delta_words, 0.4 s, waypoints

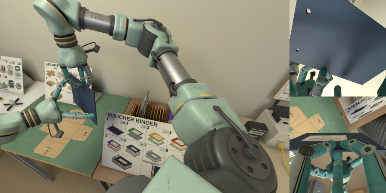R -239 291 411, 0 100 0, 25 0 -97, 7, tips 0 -13 147, 13 7 147, -6 4 142. L -254 360 392, 69 18 70, -44 87 21, 142, tips 0 108 127, 96 -55 128, -94 -54 130. Base. Head -49 40. Camera 724, 0 65 76, 100 0 0

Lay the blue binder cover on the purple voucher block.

R right 0 close 7t500506497i490503497m513491490 L right 21 down 5 away 21 ccw 1t500501499i500501500m499499499 B500500500
